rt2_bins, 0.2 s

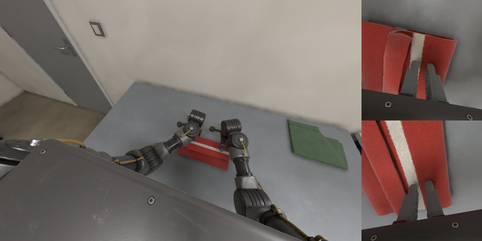R 498 -99 833, -6 -7 -100, 100 -1 -6, 13. L 495 94 833, -6 7 -100, 100 -1 -6, 13. Base. Head 20 54. Camera 118 25 1553, 55 20 -81, 34 -94 0

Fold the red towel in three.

0 128 128 121 128 128 128 224 128 128 121 128 128 128 225 128 128 128 128 128
